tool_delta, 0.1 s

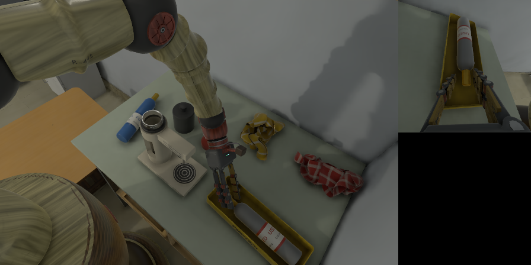R 118 763 289, 26 71 -66, -65 -38 -66, 46. Camera 801, 1 81 58, 100 -2 0

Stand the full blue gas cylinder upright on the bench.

R509500490
